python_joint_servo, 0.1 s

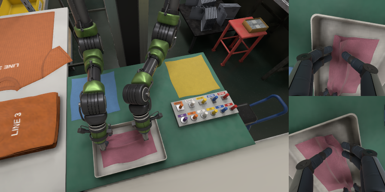R joints -1 10 96 -9 -66 -167, 593 -233 42, 0 -1 -100, -98 21 0, 21, tips 0 -20 146, 12 18 147, -12 18 147. L joints -34 23 77 -25 -68 -141, 593 -67 41, 0 0 -100, 100 5 0, 21, tips 0 20 145, 12 -18 146, -12 -18 147. Torso joints 630. Base. Camera 758 -100 707, -45 11 -89, 23 97 0
right.servo_j([-0.011, 0.171, 1.676, -0.161, -1.159, -2.910])
right.gripper.move(0.021)
right.move_thumb(0.000, -0.020, 0.146)
right.move_index(0.012, 0.018, 0.147)
right.move_middle(-0.012, 0.018, 0.147)
left.servo_j([-0.586, 0.406, 1.341, -0.431, -1.183, -2.454])
left.gripper.move(0.021)
left.move_thumb(0.000, 0.020, 0.145)
left.move_index(0.012, -0.018, 0.146)
left.move_middle(-0.012, -0.018, 0.147)
torso.move(0.630)
base.move(0.000, 0.000, 0.000)

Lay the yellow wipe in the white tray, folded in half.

right.servo_j([-0.008, 0.167, 1.732, -0.148, -1.209, -2.931])
right.gripper.move(0.022)
right.move_index(0.012, 0.019, 0.147)
right.move_middle(-0.012, 0.019, 0.146)
left.servo_j([-0.590, 0.400, 1.401, -0.424, -1.236, -2.474])
left.move_index(0.012, -0.018, 0.147)
left.move_middle(-0.012, -0.018, 0.146)
